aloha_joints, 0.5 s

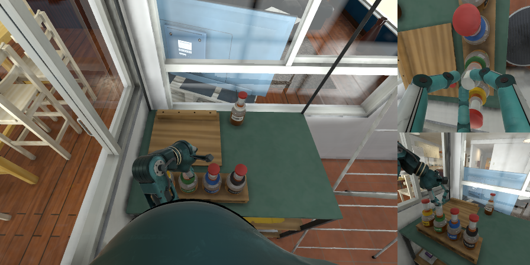R joints -19 0 136 -49 -98 -140, 405 -14 251, 21 -20 -96, -67 69 -29, 22, tips 0 -16 151, 18 10 152, -18 11 152. Torso joints 776. Base. Head -8 55. Camera 101 -10 880, 57 -8 -82, -14 -99 0
[-0.336, -0.003, 2.371, -0.864, -1.709, -2.437, 0.15, 0.000, -0.016, 0.151, 0.018, 0.010, 0.152, -0.018, 0.011, 0.152, 0.776, 0.000, 0.000, 0.000, -0.140, 0.961]

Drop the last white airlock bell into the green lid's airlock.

[-0.335, 0.001, 2.375, -0.864, -1.714, -2.443, 0.22, 0.000, -0.027, 0.153, 0.023, 0.013, 0.153, -0.023, 0.013, 0.153, 0.776, 0.000, 0.000, 0.000, -0.137, 0.961]
